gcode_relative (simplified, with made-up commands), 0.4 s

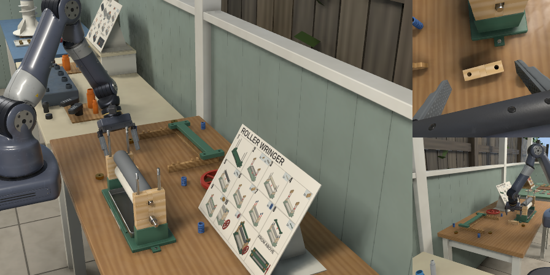R 405 85 95, 7 -49 -87, -99 -15 0, 104. Base. Camera -2 -1599 898, 36 84 -41, 92 -40 -1

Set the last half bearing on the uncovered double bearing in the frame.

G91 G1 X1.5 Y-5.6 Z-20.1 A0.2 B0.2 C-0.2 S104.3
